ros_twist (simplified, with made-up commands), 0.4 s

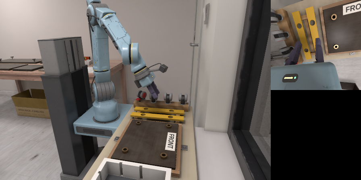R 395 -214 123, 49 -1 -87, -1 -100 0, 41. Camera 503 -885 388, -26 91 -33, 96 26 -4

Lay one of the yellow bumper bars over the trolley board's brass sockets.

twist: {linear: {x: 0.000, y: 0.000, z: -0.091}, angular: {x: 0.00, y: 0.00, z: 0.00}}
gripper: {position: 0.041}
